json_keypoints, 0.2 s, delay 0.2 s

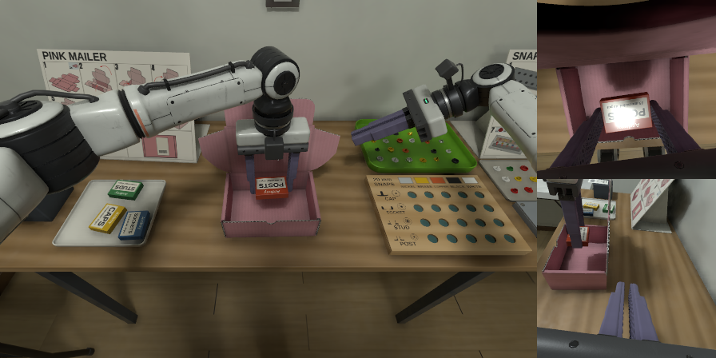R 627 -215 955, 11 81 -58, 99 -14 -1, 8. L 513 -6 910, -1 1 -100, 8 -100 -1, 71. Base. Head 0 49. Camera 148 0 1349, 66 0 -75, 0 -100 0
{"right": {"points": [614.3, -312.6, 1024.5, 613.4, -213.5, 955.4, 641.1, -217.4, 955.1]}, "left": {"points": [514.3, -6.7, 1029.9, 516.7, -51.2, 909.6, 509.2, 39.5, 910.3]}, "base": [0.0, 0.0, 0.000], "head": [0.001, 0.851]}

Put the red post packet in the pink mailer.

{"right": {"points": [614.4, -312.6, 1024.6, 612.9, -213.4, 955.5, 641.6, -217.4, 955.2]}, "left": {"points": [517.8, -47.3, 991.5, 518.6, -86.0, 871.3, 516.7, -7.6, 871.7]}, "base": [-0.2, 0.0, 0.000]}
